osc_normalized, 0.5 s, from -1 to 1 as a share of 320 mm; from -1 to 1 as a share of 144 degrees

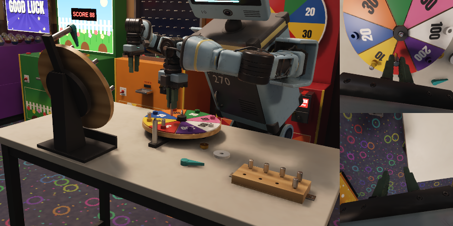R 302 -445 1006, 0 0 -100, 94 33 0, 34. L 465 19 958, 0 0 -100, 1 100 0, 12. Base. Camera 1312 956 1304, -64 -71 -29, -75 66 3

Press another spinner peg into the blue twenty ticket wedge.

[0.000, 0.000, 0.000, 0.000, 0.000, 0.000, 0.38, -0.047, -0.322, -0.002, 0.001, 0.001, 0.026, 1.00, 0.000, 0.000, 0.000]
